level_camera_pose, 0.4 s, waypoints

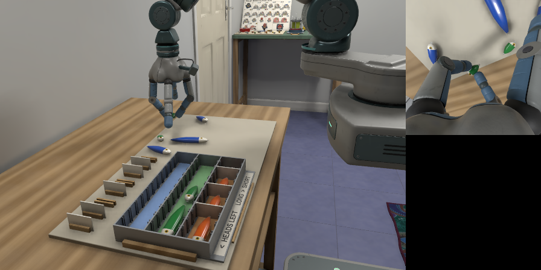R -98 314 902, 0 100 0, -100 0 -1, 14, tips 0 -18 157, 121 0 141, 0 16 157, -121 0 141. Base. Camera 370, -1 39 92, 100 4 0
R475578476500600500400500499014t500500500i500500500m500500500r500500500 B500500500

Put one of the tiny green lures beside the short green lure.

R477578484500600500422500438011t500501499m500498499
